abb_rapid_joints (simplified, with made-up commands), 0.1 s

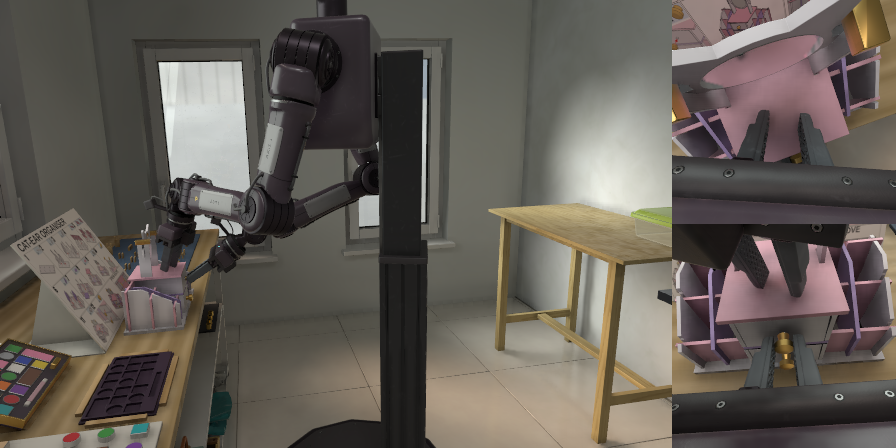R joints -20 -1 -27 91 10 -16 -8, 451 4 830, 79 30 -54, 35 -93 0, 18. L joints 12 8 -37 89 -11 -77 45, 503 25 869, 35 -3 -94, -8 -100 0, 29. Torso joints 850. Base. Camera -156 1171 1251, 17 -96 -22, -98 -17 -3
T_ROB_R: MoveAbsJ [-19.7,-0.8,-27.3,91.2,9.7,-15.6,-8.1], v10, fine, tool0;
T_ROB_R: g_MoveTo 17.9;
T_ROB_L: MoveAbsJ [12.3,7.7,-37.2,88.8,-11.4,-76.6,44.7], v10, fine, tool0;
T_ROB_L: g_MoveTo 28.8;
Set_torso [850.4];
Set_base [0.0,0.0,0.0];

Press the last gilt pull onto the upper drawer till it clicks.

T_ROB_R: MoveAbsJ [-19.5,-0.9,-27.3,91.1,9.6,-15.8,-8.1], v20, fine, tool0;
T_ROB_R: g_MoveTo 0.0;
T_ROB_L: MoveAbsJ [12.4,7.7,-37.2,87.3,-11.4,-75.4,44.6], v80, fine, tool0;
Set_base [0.2,-0.1,0.0];
